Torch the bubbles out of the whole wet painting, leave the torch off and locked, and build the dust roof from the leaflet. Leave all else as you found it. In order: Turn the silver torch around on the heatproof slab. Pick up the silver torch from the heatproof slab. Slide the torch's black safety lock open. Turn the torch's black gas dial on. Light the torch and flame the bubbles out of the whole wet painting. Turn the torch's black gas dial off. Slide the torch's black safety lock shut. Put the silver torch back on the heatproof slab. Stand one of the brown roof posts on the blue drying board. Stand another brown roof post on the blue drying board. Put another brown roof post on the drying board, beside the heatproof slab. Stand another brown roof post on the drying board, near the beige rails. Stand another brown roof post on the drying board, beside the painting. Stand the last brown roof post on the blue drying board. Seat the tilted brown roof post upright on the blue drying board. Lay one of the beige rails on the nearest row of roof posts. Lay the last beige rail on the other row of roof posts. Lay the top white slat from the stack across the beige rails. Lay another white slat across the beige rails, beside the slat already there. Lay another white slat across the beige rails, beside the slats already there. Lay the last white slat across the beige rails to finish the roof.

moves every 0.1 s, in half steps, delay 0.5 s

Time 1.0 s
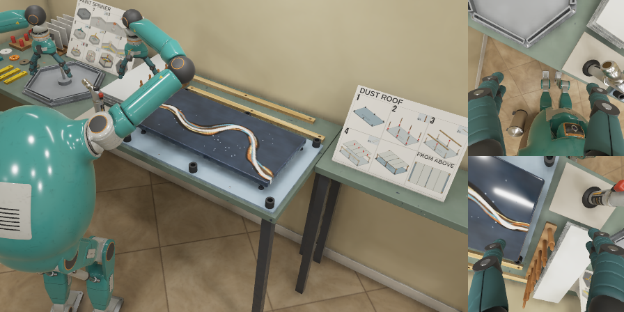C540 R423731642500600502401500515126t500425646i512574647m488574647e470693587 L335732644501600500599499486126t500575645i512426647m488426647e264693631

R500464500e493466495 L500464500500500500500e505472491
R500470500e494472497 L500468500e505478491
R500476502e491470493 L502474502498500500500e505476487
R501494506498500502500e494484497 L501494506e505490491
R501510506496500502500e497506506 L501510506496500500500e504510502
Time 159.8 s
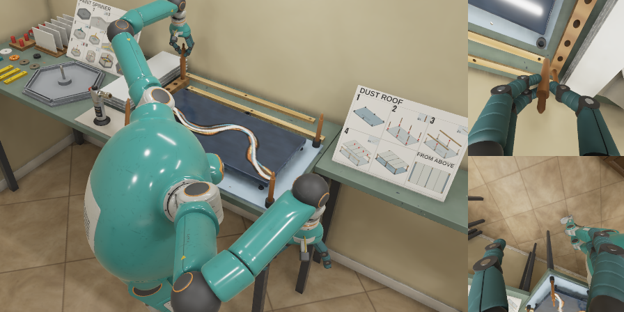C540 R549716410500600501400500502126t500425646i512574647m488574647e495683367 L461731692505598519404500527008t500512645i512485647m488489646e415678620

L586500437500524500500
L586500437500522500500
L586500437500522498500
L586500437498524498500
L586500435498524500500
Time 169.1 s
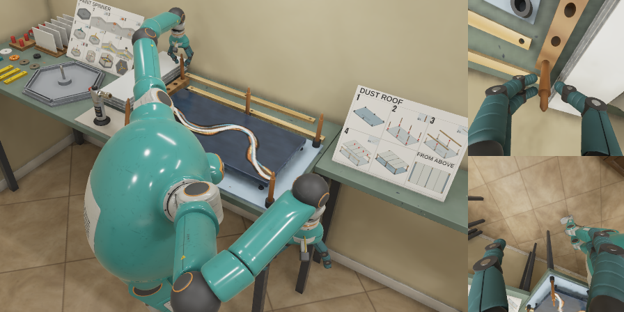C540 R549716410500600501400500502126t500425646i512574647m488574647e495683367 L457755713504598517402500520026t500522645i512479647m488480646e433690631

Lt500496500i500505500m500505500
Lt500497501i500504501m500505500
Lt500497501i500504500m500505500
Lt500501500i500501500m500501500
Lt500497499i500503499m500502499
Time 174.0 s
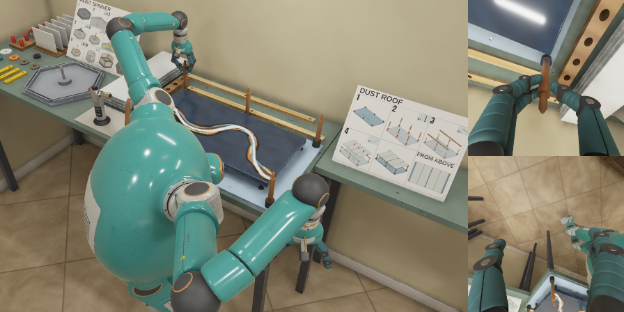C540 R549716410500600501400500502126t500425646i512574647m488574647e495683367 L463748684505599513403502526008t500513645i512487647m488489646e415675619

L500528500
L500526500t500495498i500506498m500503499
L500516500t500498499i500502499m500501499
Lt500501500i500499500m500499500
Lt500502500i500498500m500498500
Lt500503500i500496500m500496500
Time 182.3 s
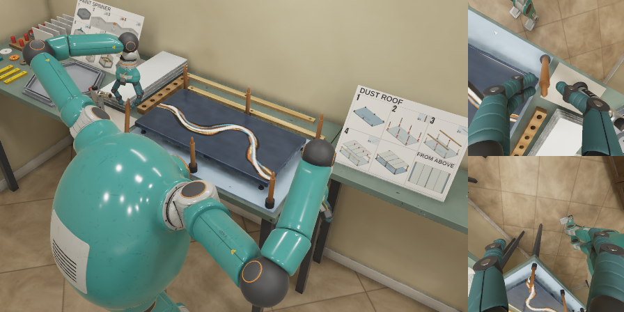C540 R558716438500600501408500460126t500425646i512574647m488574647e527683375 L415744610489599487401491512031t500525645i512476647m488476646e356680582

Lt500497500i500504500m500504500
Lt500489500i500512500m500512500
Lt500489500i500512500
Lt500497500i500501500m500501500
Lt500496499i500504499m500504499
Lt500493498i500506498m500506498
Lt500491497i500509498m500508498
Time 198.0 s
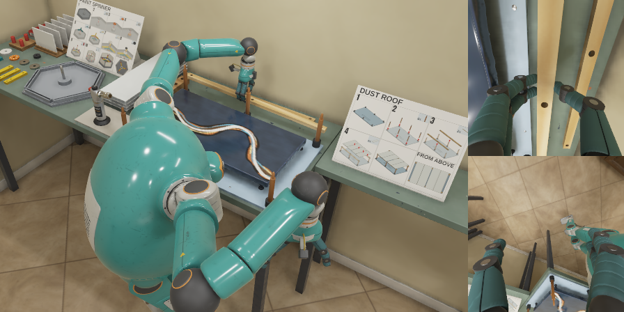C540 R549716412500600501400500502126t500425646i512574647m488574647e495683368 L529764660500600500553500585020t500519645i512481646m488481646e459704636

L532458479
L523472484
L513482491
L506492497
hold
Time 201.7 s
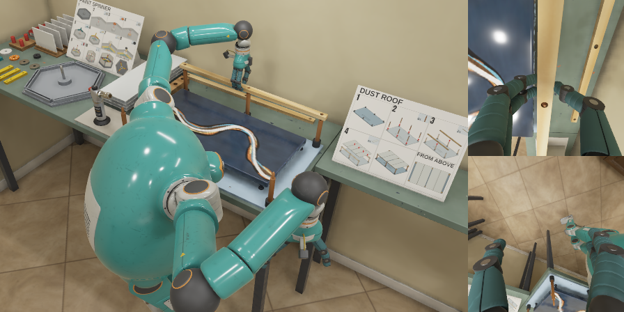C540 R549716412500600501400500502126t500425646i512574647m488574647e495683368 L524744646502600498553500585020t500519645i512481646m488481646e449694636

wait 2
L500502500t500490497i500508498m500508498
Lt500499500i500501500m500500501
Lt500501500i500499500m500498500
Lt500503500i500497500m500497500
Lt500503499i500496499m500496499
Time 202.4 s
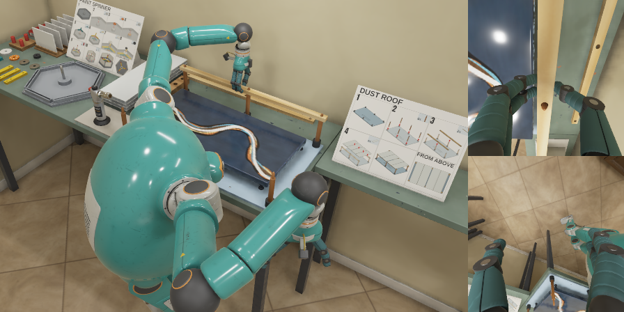C540 R549716412500600501400500502126t500425646i512574647m488574647e495683368 L524745646502600498553500585021t500519645i512481646m488481646e449694636

Lt500508500i500492500m500493500
Lt500509500m500493500
Lt500507500
Li500497500
hold
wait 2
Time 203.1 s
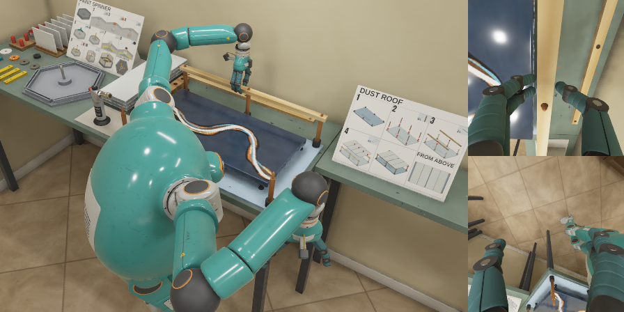C540 R549716412500600501400500502126t500425646i512574647m488574647e495683368 L524746646502600498553500585033t500525645i512475646m488475647e449694636

L500490500
L500476500
L500456504
L501444512t500504500i500496500m500495500
L505454532t500506500i500494500m500493500
L509472553500500502500m500494500
L512488577
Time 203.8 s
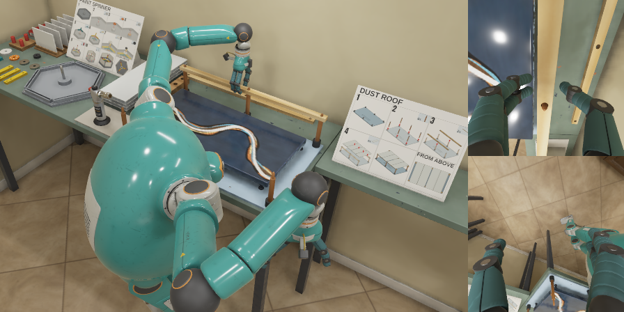C540 R549716412500600501400500502126t500425646i512574647m488574647e495683368 L524745646502600498553500585043t500531645i512471646m488471647e449694636

L513500593502500502500
L514508597
L513518591502500504500
L511540575
L511562555
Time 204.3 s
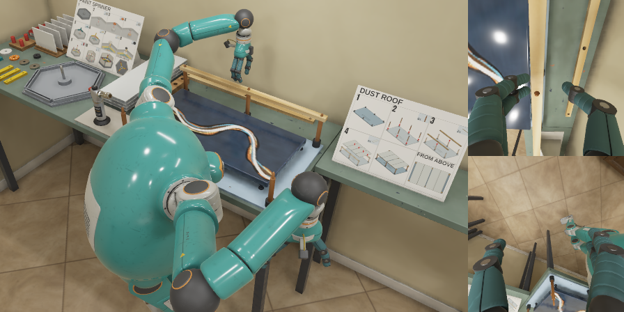C540 R549716411500600501400500502126t500425646i512574647m488574647e495683368 L525734653502600498553500585052t500535645i512466646m488466647e454693635

L507584535504500500500
L506594518
L505592510
L505580506
L503556506
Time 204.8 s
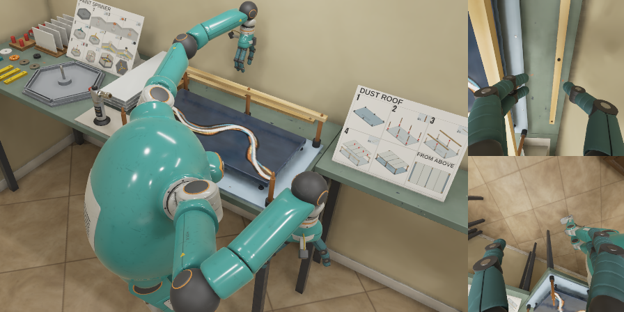C540 R549716412500600501400500502126t500425646i512574647m488574647e495683368 L528738677500600498553502585054t500536645i512465646m488465647e470697634

L502534504
L502514500
L500504500
hold
L500500500
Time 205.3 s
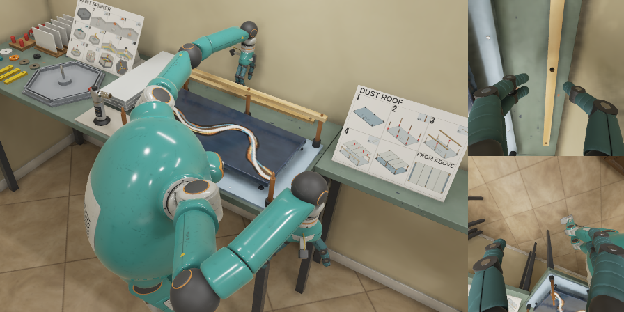C540 R549716412500600501400500502126t500425646i512574647m488574647e495683368 L529759682500600500553500585054t500536645i512465646m488465647e473707634

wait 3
L500508502
L500520504
L500536504
L501548506
L500552504
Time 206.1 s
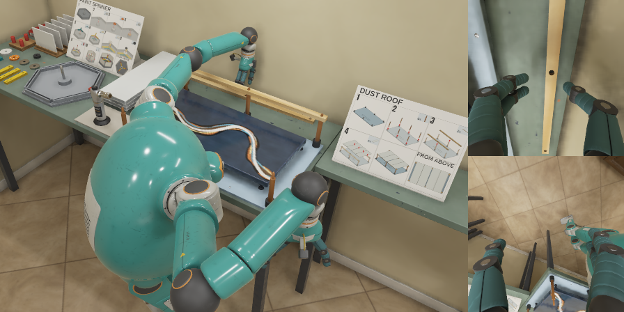C540 R549716412500600501400500502126t500425646i512574647m488574647e495683368 L530766683500600500553500585054t500536645i512465646m488465647e474709634

L500550502500498500500
L502538500
L500524500
L500512500
L500504500
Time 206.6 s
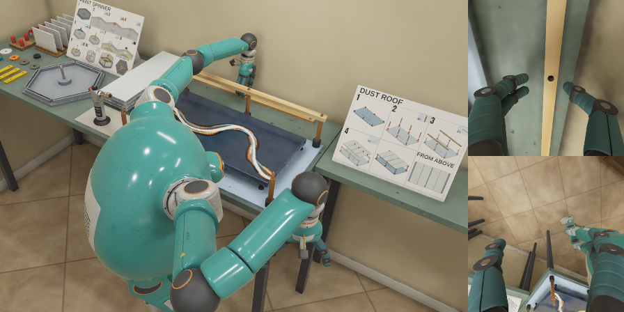C540 R549716412500600501400500502126t500425646i512574647m488574647e495683368 L530774684500600500553500585054t500536645i512465646m488465647e475712633

hold
Lt500496500i500504500m500504500
Lt500495500i500505500m500505500
hold
Lt500495500i500505500m500505500
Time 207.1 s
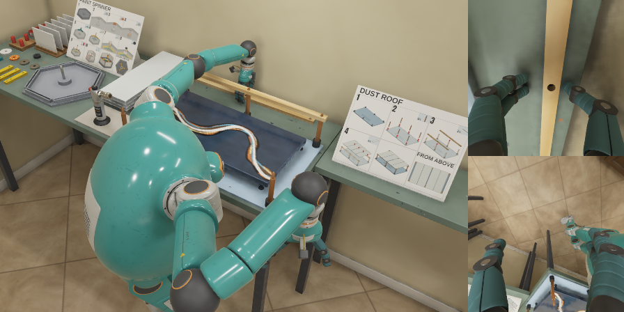C540 R549716411500600501400500502126t500425646i512574647m488574647e495683368 L530781684500600500552500585054t500536645i512465646m488465646e477716632

Lt500495500i500505500m500505500
Lt500495500i500505500m500505500
Lt500495500i500505500m500505500
Lt500495500i500505500m500505500
Lt500495500i500505500m500505500
Lt500500499i500505500m500505500
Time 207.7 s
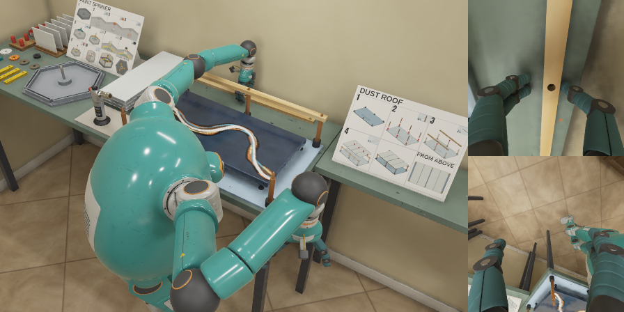C540 R549716411500600501400500502126t500425646i512574647m488574647e495683368 L530781684500600500552500585046t500532645i512470646m488469646e476716632

Lt500501500i500505500m500505500
Li500505500m500505500
hold
Li500505500m500505500
Li500505500m500504500
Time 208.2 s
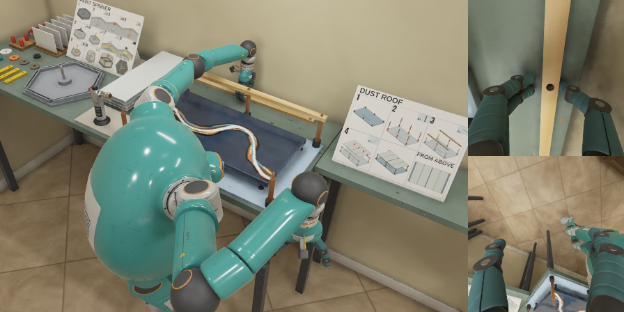C540 R549716411500600501400500502126t500425646i512574647m488574647e495683368 L530781684500600500552500585035t500528646i512477646m488475646e476716632

Lm500504500
Li500505500m500504500
Li500505500m500504500
Lm500504500
Li500499500m500504500
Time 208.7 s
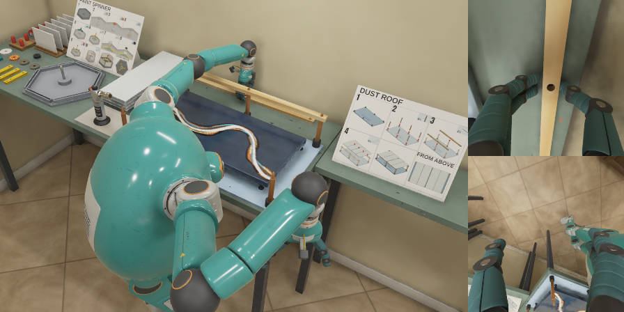C540 R549716411500600501400500502126t500425646i512574647m488574647e495683368 L530781684500600500552500585030t500529645i512483646m488480646e476716632

Li500499500m500504500
Lm500505500
hold
Lt500493498i500505498m500504498
Lt500485496i500510496m500509496
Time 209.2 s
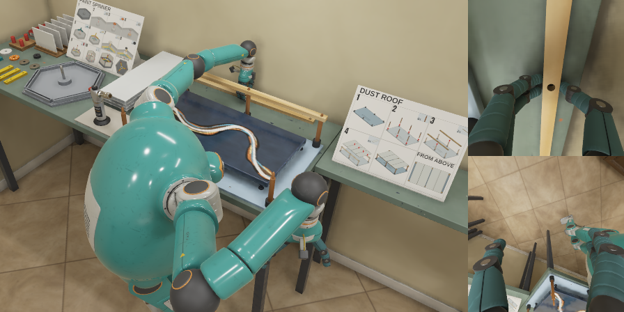C540 R549716411500600501400500502126t500425646i512574647m488574647e495683368 L530781684500600500552500585025t500529646i512488647m488486646e476716632

Lt500479493i500514494m500513494
hold
Li500513495m500513495
Lm500513494
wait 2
L500494498
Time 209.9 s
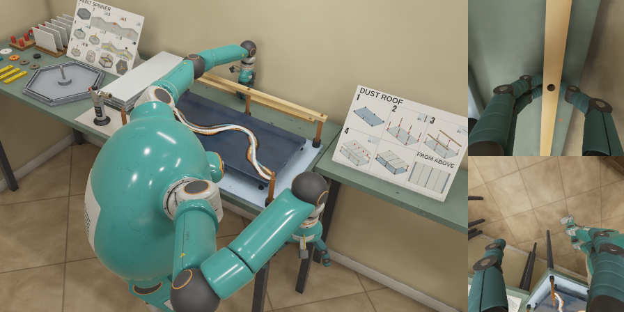C540 R549716412500600501400500502126t500425646i512574647m488574647e495683368 L530781684500600500552500585021t500527645i512489646m488489646e476716632

L500482498
L500464500
L500448500
L498434496
L495422492
L491406491
L493396487
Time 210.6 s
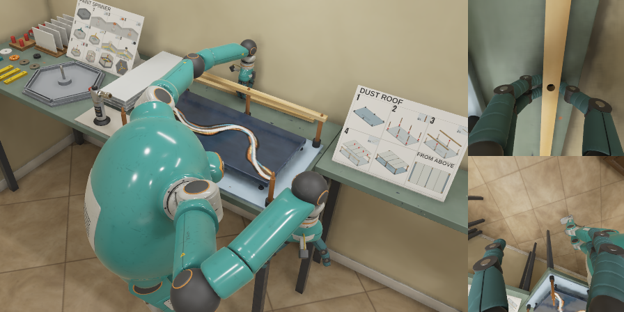C540 R549716412500600501400500502126t500425646i512574647m488574647e495683368 L530779684500600500553500585020t500527645i512489646m488489646e476715633

L493392487
L493394487
L492406483
L493420475
L496442456500504500500
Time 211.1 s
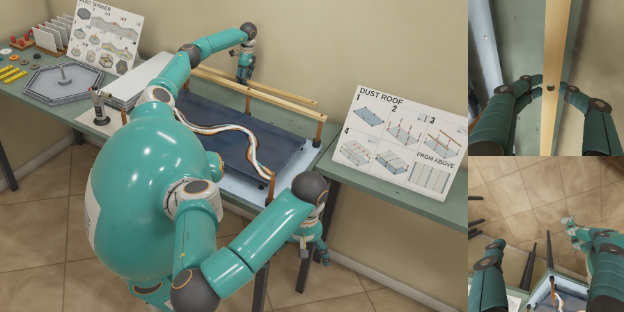C540 R549716412500600501400500502126t500425646i512574647m488574647e495683368 L529760683500600500552500585020t500527645i512489646m488489646e472706634

L498462438
L500484420500506500500
L501494403498508500500
L500500394498508500500i500514494
L499500392498506500500
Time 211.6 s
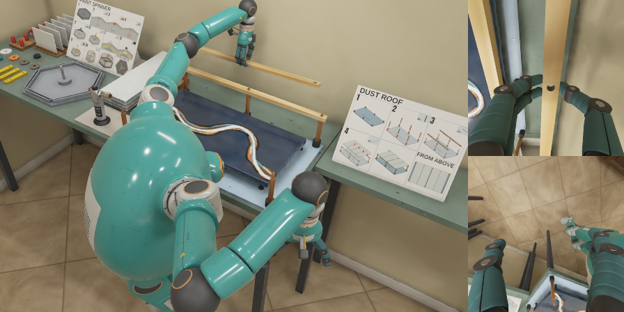C540 R549716412500600501400500502126t500425646i512574647m488574647e495683368 L527734678500600500553500585020t500527645i512489646m488489646e470695633

L501500391498506500500
L503500391498508500500
L503500389498508500500
L501500389498508500500e508490497
L501500391498508500500e514496499
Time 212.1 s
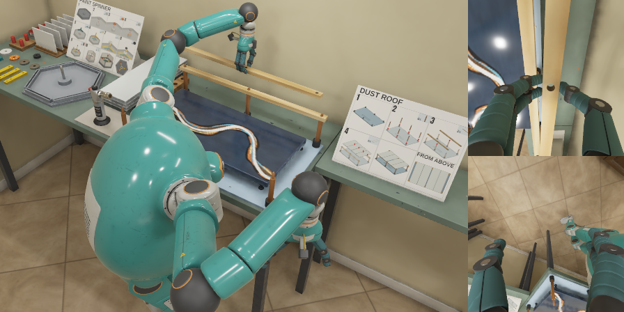C540 R549716412500600501400500502126t500425646i512574647m488574647e495683368 L527729652500600501558500581020t500527645i512489646m488489646e458693635

L503500391498508500500e528498497
L503502389498508500500e540504496
L503494391500506498500
L501500391498506500500
L501500391498508500500
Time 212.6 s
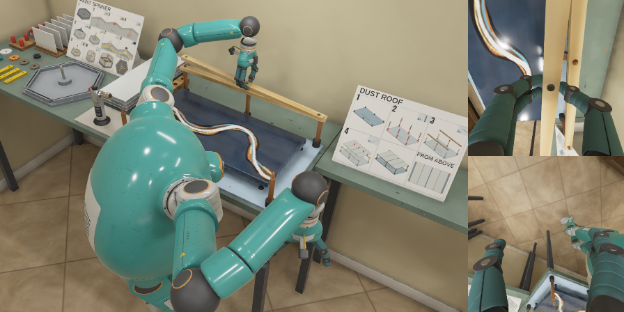C540 R549716412500600501400500502126t500425646i512574647m488574647e495683368 L527729622500600501564500577020t500527645i512489646m488489646e456691635

L501500391500508500500e566486479
L501500391500508500500e570478473
L501498391498508500500e575486469
L501498391498508500500
L502500393498506500500
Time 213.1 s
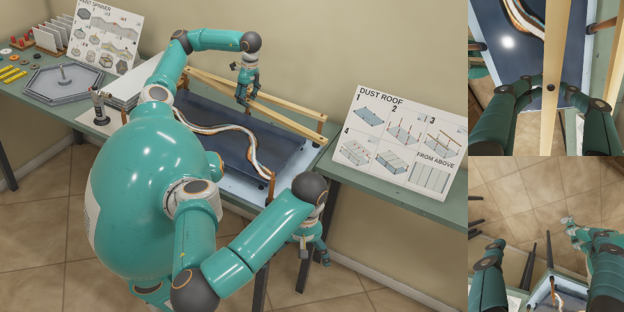C540 R549716412500600501400500502126t500425646i512574647m488574647e495683368 L527729592500600500569500573020t500527645i512489646m488489646e467692633

L500500400498506500500
L500500416500506500500
L499498432500506500500
L501498452
L501500472
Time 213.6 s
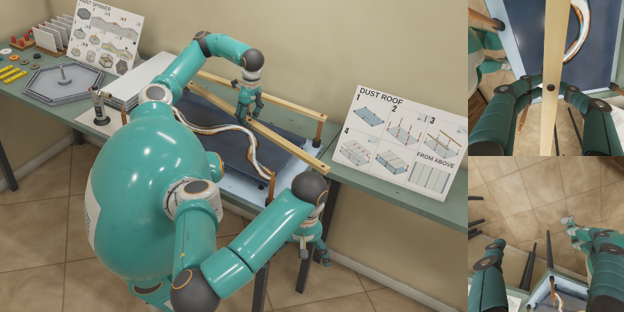C540 R549716412500600501400500502126t500425646i512574647m488574647e495683368 L527729562499600500574500567020t500527645i512489646m488489646e488689625

L501500488
hold
hold
B499500501
B496504510
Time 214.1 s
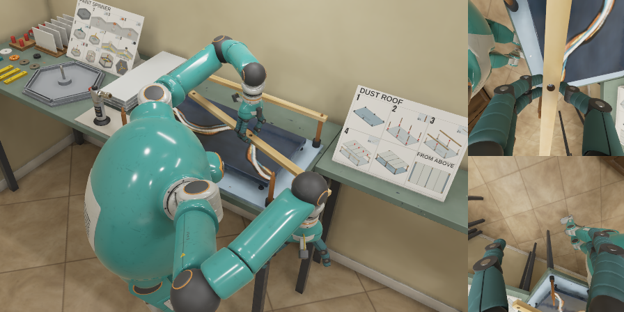C540 R549716411500600501400500502126t500425646i512574647m488574647e495683368 L527729544499600500577501564020t500527645i512489646m488489646e505686613

B491510526
B484517543
B479522556
L494498503500500498500 B476525562
B476524563
B478522557
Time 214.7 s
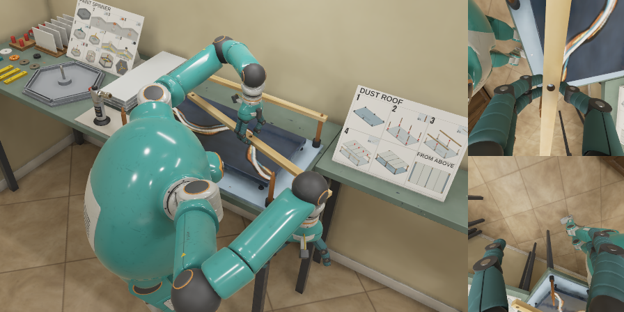C540 R550716412500600501400500501126t500425646i512574647m488574647e496683369 L526729543499600500576501565020t500527645i512489646m488489646e504686612

B483517546
B490511529
B496504511
hold
hold
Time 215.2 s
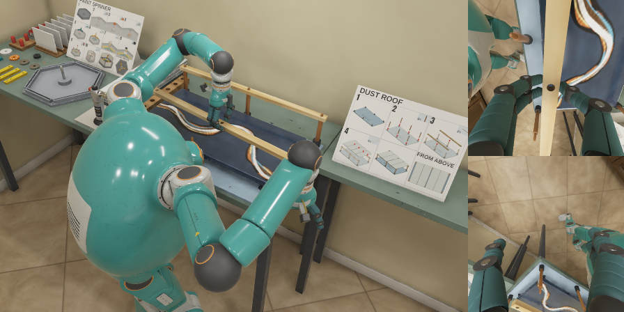C540 R550716439500600500402500481126t500425646i512574647m488574647e506683385 L500729562500600500561500579020t500527645i512489646m488489646e465686625

hold
hold
Lt500482494i500515493m500513495
hold
hold
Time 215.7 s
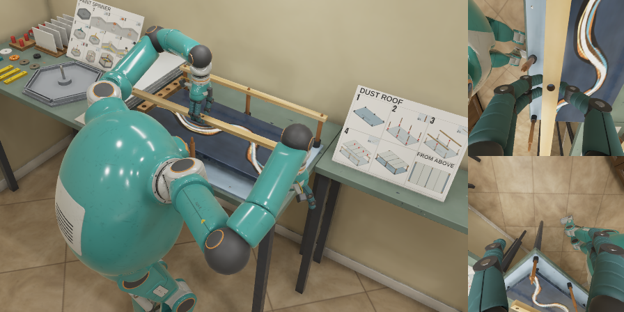C540 R548716450500600500404500472126t500425646i512574647m488574647e510683392 L487729568500600500554500584020t500527645i512489646m488489646e446686628

hold
hold
L500506500
L500512500
L500514500
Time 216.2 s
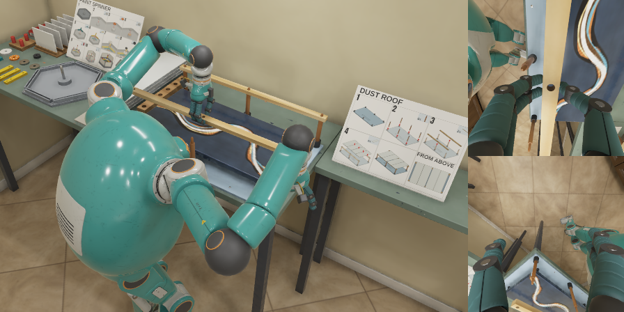C540 R548716450500600501404500472126t500425646i512574647m488574647e510683392 L488729568500600500554500584020t500527645i512489646m488489646e446686628

L498512500
L498508500
hold
hold
hold
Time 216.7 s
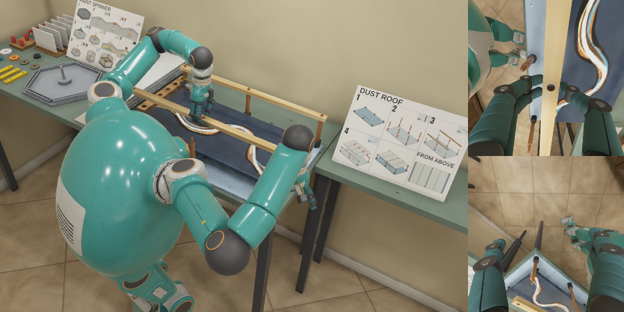C540 R548716450500600501404500472126t500425646i512574647m488574647e510683392 L488730568500600500554500584020t500527645i512489646m488489646e446687628

hold
hold
hold
L495500494
L488500485500498500500
L479502474
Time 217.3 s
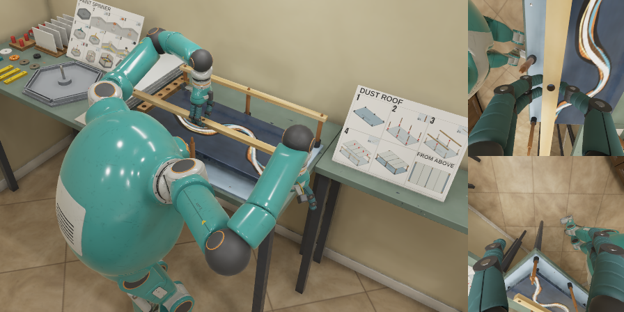C540 R548716450500600501404500472126t500425646i512574647m488574647e510683392 L487732568500600500554500584020t500527645i512489646m488489646e446688628

L472502465
L468502461
L470502461500498500500
L477508472
L486512485
L495516494
L500518498
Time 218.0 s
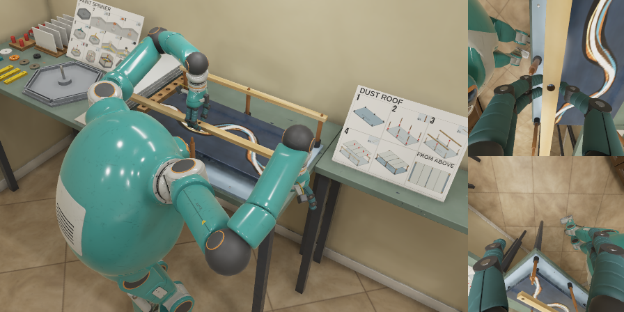C540 R548716450500600501404500472126t500425646i512574647m488574647e510683392 L483733563500600500553500585020t500527645i512489646m488489646e448687627

L500522500
L500522500
L500520500
L500516500500500498500
L500510500
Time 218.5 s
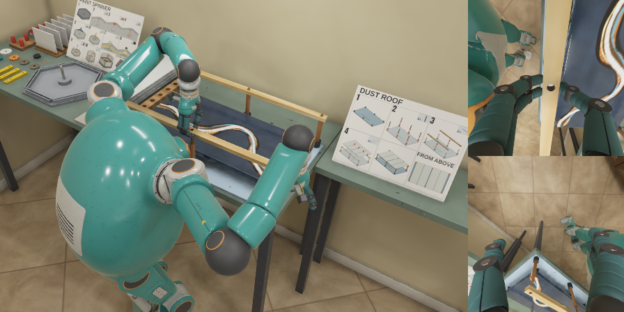C540 R548716450500600501404500472126t500425646i512574647m488574647e510683392 L478735557500600500552500585020t500527645i512489646m488489646e451686625

hold
hold
hold
L500508500
L500516500
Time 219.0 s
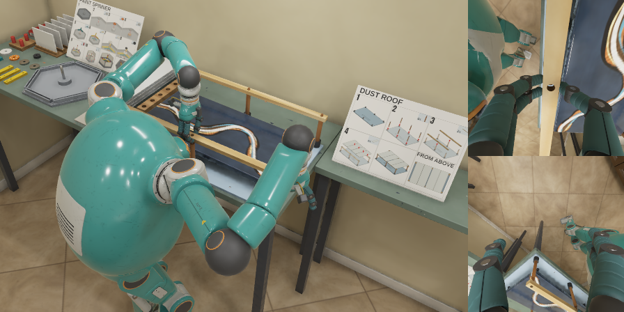C540 R548716450500600501404500472126t500425646i512574647m488574647e510683392 L478741557500600500552500585020t500527645i512489646m488489646e451690626

L500520500
L500516500
L498510500
hold
hold
hold
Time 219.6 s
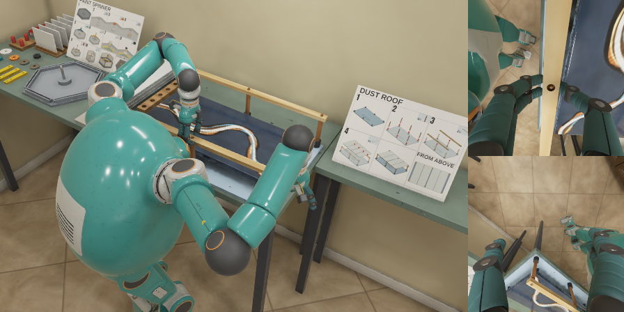C540 R548716450500600501404500472126t500425646i512574647m488574647e510683392 L478743557500600500552500585020t500527645i512489646m488489646e452691626

hold
Lt500491498i500507497m500507497
Lt500499500i500501500m500501500
Lt500501500i500499500m500498500
Lt500502500i500497500m500497500
L500502500t500503500i500496500m500496500
Lt500508500i500487500m500488500
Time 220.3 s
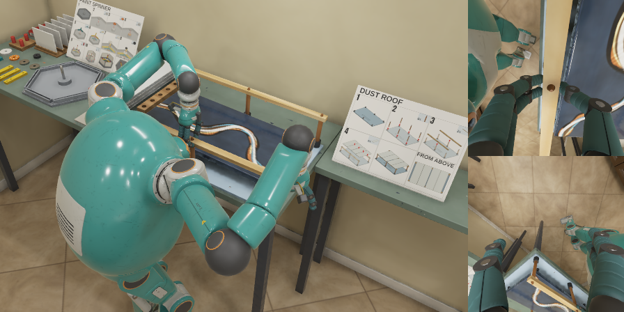C540 R548716450500600501404500472126t500425646i512574647m488574647e510683392 L478746557500600500552500585020t500527645i512489646m488489646e452693626

Lt500515500i500477500m500477500
Lt500511500
Lt500505500
Lt500498500i500494500
Lt500496500m500498500
